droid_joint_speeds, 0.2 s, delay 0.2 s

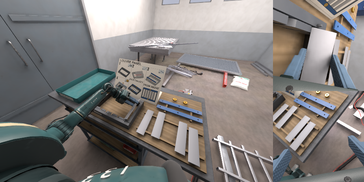R joints -8 55 51 123 -81 100 -19, 348 -391 288, 53 48 -70, 64 -77 -5, 110. L joints 30 36 -22 84 -93 74 11, 535 187 83, 24 -76 -61, -13 -65 75, 47. Torso joints 458. Base. Camera 112 28 539, 75 26 -61, 32 -95 0

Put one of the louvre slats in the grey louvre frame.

[-0.02, -0.04, 0.06, -0.01, 0.01, 0.04, -0.04, 0.00, -0.01, 0.00, 0.00, -0.11, 0.02, -0.01, -0.12, 0.66, 0.000, 0.000, 0.000, 0.00]
